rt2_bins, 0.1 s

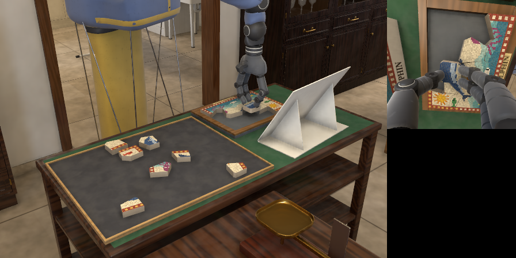R 759 -219 74, 0 0 -100, -96 28 0, 29, tips 0 -27 177, 15 23 179, -15 26 179. Camera 1422 -1536 710, -51 73 -46, 82 57 -2

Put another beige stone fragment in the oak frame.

0 128 128 126 128 128 128 231 128 128 128 128 128 128 128 128 128
